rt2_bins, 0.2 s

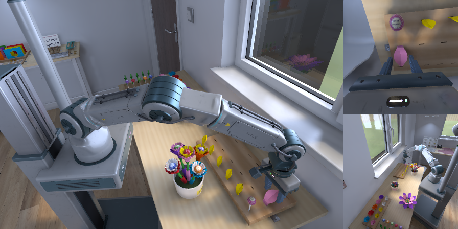R 698 -190 51, 4 1 -100, -32 95 0, 45. Base. Camera 410 -601 704, -4 81 -59, 100 -1 -9

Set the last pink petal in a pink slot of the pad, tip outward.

0 128 128 122 128 128 128 150 128 128 128
